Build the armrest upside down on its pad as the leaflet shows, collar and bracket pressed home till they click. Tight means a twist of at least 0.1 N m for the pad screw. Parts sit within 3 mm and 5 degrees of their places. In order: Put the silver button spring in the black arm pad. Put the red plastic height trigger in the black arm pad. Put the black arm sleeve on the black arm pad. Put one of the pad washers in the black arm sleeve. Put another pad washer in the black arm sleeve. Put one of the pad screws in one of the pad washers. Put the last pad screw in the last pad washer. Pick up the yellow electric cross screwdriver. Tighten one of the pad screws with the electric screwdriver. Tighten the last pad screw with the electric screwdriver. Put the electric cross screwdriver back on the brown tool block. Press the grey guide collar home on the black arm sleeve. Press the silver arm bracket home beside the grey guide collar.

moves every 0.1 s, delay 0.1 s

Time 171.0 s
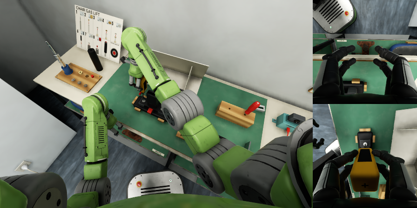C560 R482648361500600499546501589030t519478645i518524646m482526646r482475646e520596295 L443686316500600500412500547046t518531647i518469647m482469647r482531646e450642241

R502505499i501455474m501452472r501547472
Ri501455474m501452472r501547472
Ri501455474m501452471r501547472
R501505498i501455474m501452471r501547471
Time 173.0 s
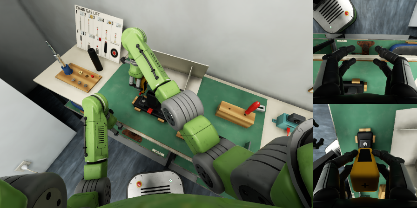C560 R482649361500600499546501589030t519478645i518524646m482526646r482475646e520597295 L443686316500600500412500547046t518531647i518469647m482469647r482531646e450642241

Ri502455474m502452471r502547472
Ri502455474m502452471r502547471
Ri502455474m502452471r502547471
R501504499i502455474m502452471r502547471
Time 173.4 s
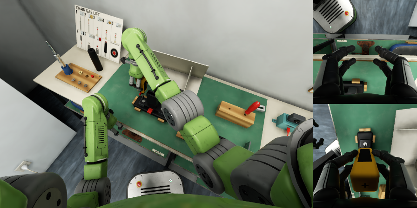C560 R483649361500600499546501589030t519478646i518524646m482526646r482475646e520597295 L443686316500600500412500547046t518531647i518469647m482469647r482531646e450642241

Ri502455474m502452471r502547471
Ri502455474m502452471r502547471
Ri502455474m502452471r502547471
R502504498i502455474m502452471r502547471
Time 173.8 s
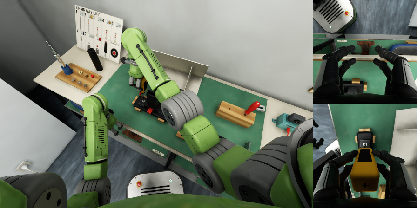C560 R482649361500600499546501589030t519478646i518524646m482526646r482475646e520597295 L443686316500600500412500547046t518531647i518469647m482469647r482531646e450642241

Ri502455474m502452471r502547471
Ri502455474m502452471r502547471
Ri502455474m502452471r502547471
Ri502455474m502452471r502547471
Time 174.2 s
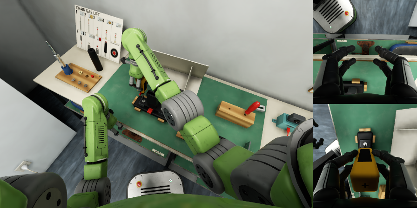C560 R483649361500600499546501589030t519478646i518524646m482526646r482475646e520597295 L443686316500600500412500547046t518531647i518469647m482469647r482531646e450642241

R501504498i502455474m502452471r502547471
Ri502455474m502452471r502547471
Ri502455474m502452471r502547471
Ri502455474m502452471r502547471
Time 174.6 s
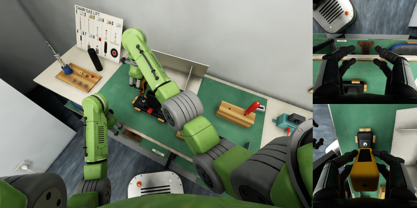C560 R482649360500600499546501589030t519477646i518524646m482526646r482475646e520597295 L443686316500600500412500547046t518531647i518469647m482469647r482531646e450642241

Ri502455474m502452471r502547471
Ri502455474m502452471r502547471
Ri502455474m502452471r502547471
R502504499i502455474m502452471r502547471
